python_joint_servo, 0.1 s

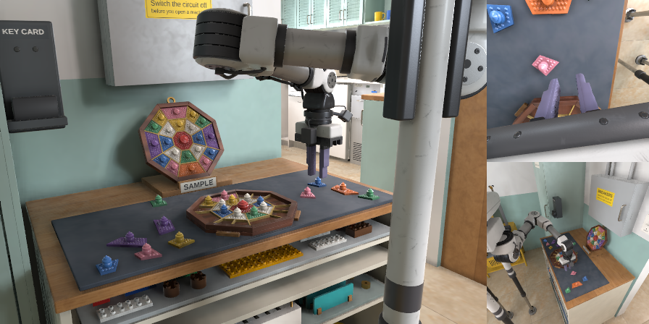R joints -73 98 100 133 91 77 8, 585 47 87, -1 0 -100, -92 -39 0, 25. Torso joints 648. Base. Camera -309 513 365, 93 -29 -24, -30 -95 -3
arm.servo_j([-1.270, 1.713, 1.754, 2.323, 1.587, 1.346, 0.132])
arm.gripper.move(0.025)
torso.move(0.648)
base.move(0.000, 0.000, 0.000)

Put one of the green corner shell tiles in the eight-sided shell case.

arm.servo_j([-1.109, 1.699, 1.761, 2.364, 1.603, 1.348, 0.137])
